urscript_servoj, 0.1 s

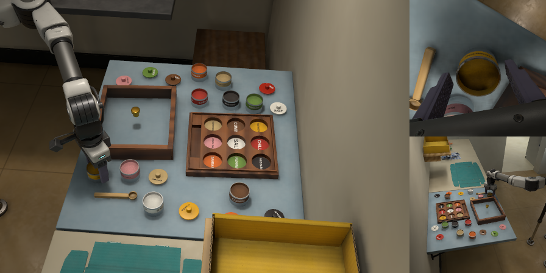R joints -9 94 102 83 84 79 77, 735 -310 34, -1 -1 -100, -50 87 0, 70. Torso joints 659. Base. Camera 916 -1084 1026, 9 65 -75, 99 -11 2
servoj([-0.1509, 1.6320, 1.7761, 1.4422, 1.4720, 1.3733, 1.3485])
rq_move(93)
set_torso([0.659])
set_base([0.000, 0.000, 0.0000])

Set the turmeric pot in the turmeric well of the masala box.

rq_move(160)
